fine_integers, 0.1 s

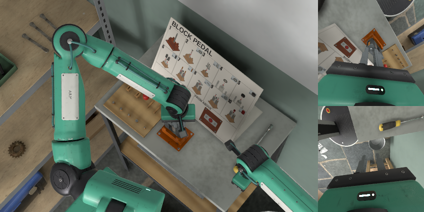R 425 -145 203, -1 1 -100, 100 0 -1, 29. L 454 159 149, 0 0 -100, -65 76 0, 16. Base. Camera -24 -319 1857, 26 31 -91, 65 -75 -7
42550,-14467,20280,-22082,-22133,46,2879,45411,15855,14916,10915,-29447,39,1617,0,0,0

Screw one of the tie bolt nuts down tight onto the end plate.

42535,-14499,20287,-22086,-22135,47,2879,45406,15820,14942,17018,-26401,19,1617,19,6,-1
